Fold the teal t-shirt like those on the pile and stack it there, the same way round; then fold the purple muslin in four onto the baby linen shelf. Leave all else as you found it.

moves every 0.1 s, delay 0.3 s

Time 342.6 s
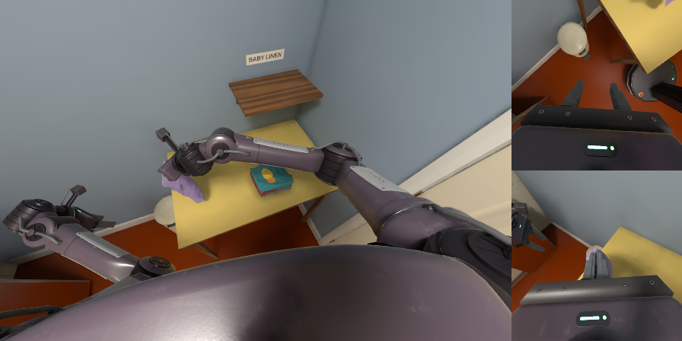C556 R424616328429561536546500589002e549586309 L360661293510597522591500458050e437619248

R470493476501493503500 L495501489500510500500
R473494479501493503500 L497501491500508500500
R477495483501494502500e479493497 L497500492500506500500
R480498486501494502500 L498500493500506501500
R482503489500495502500 L498501493500506500500
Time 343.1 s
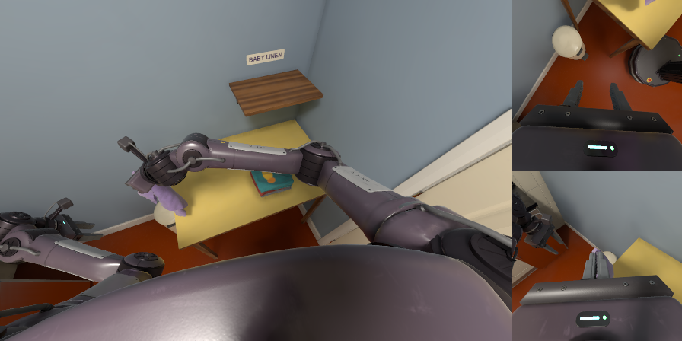C556 R408612316423558528534500594002e538584307 L354662286515597521580500439050e432618249

R485507491500496502500 L499501493500506500500
R488511492501497501500 L499500495500505500500
R490515493501497501500 L500501495500505500500
R491517493500497502500 L500500496500505500500
R493518494500498502500 L501500497500505500500
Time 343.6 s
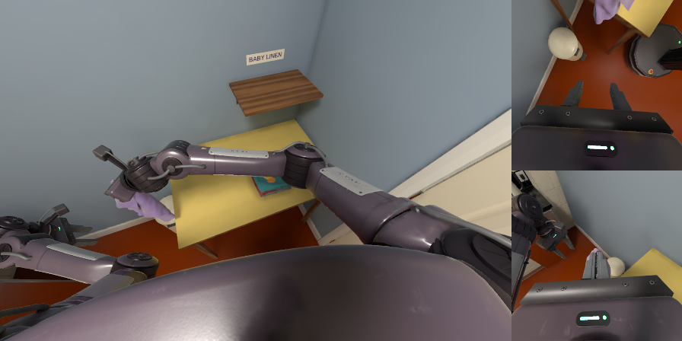C556 R395613309419555520524500597002e528583304 L352663282518597518571500430050e429618249

R494517495500498501500 L501500498500504501500
R496513497500498501500 L501500498500503501500
R499507498
hold
L502499499
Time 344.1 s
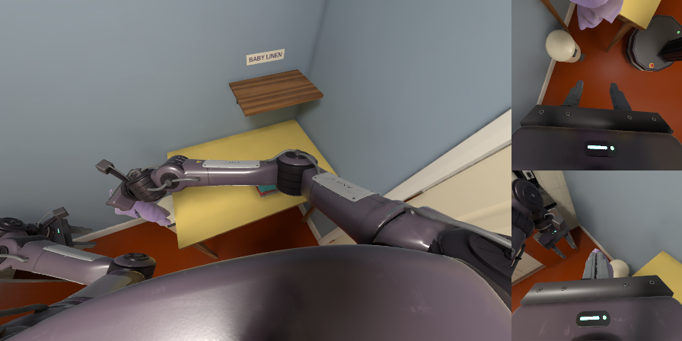C556 R390623306417553516519500598002e525586301 L352664281519597517565500424050e428617248

hold
hold
hold
R503498500
hold
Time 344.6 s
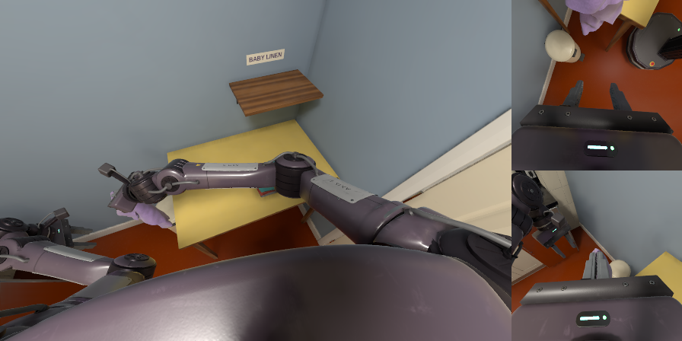C556 R389624306416553516519500598002e525586301 L352664281519597516564500423050e428618248

R503499499
hold
hold
hold
hold
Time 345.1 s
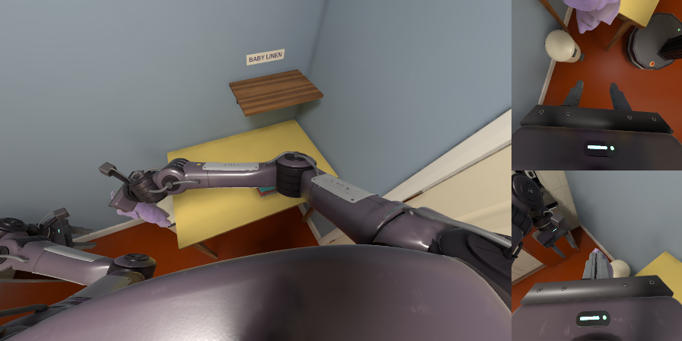C556 R390624306416553516519500598002e525586301 L352664281519597516564500423050e428618248

hold
hold
hold
hold
hold
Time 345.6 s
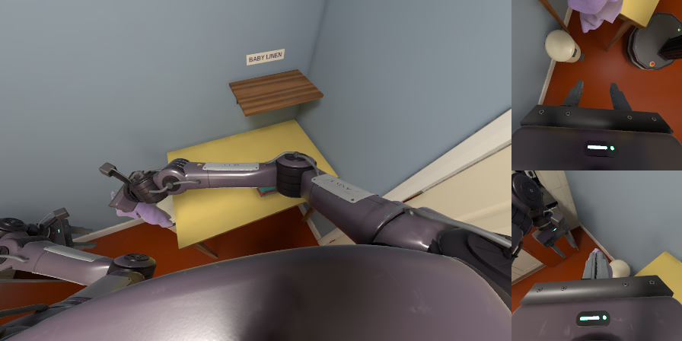C556 R390624306416553516519500598002e525586301 L352664281519597517564500423050e428618248

hold
hold
hold
hold
hold
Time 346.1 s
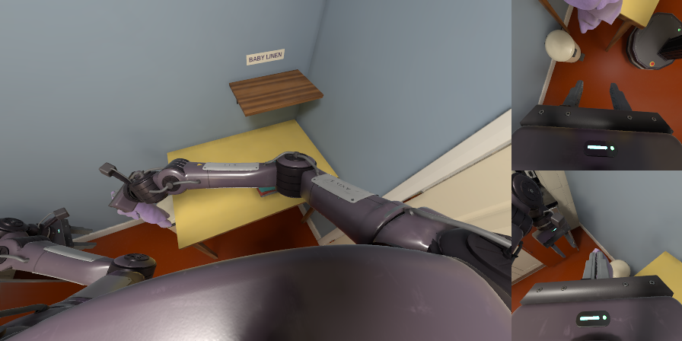C556 R390624306416553516519500598002e525586301 L352664281519597517564500423050e428618248

hold
hold
hold
hold
hold
